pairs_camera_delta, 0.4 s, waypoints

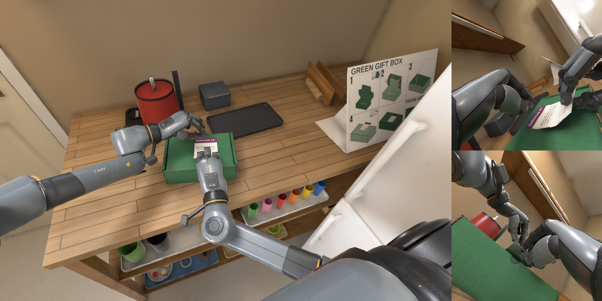R -62 21 652, -8 -39 92, -13 -91 -39, 0, tips 17 40 123, 24 54 124, 6 52 124, -14 43 57. L -81 -57 693, 63 24 74, -55 81 21, 0, tips 16 -41 123, 24 -52 125, 6 -51 124, -13 -41 61. Base. Head -24 48. Camera 597, 0 -67 -74

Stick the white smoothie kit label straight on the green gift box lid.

R: position x=+2 y=+0 z=+0 rotation rx=+0.0 ry=-0.5 rz=-1.3 thumb thumb_x=+2 thumb_y=+10 thumb_z=-3 index index_x=+0 index_y=-6 index_z=-2 middle middle_x=+0 middle_y=-4 middle_z=-2 ring ring_x=+0 ring_y=+0 ring_z=+0 | L: position x=+13 y=+12 z=+16 rotation rx=+0.1 ry=-0.5 rz=-0.5 grip=+1 thumb thumb_x=+1 thumb_y=-3 thumb_z=-1 index index_x=+0 index_y=+2 index_z=+0 middle middle_x=+0 middle_y=+0 middle_z=-1 ring ring_x=+0 ring_y=+0 ring_z=+0 | base forward=+0 left=+0 turn_left=-0.1 | head pan=+0.1 tilt=+0.0
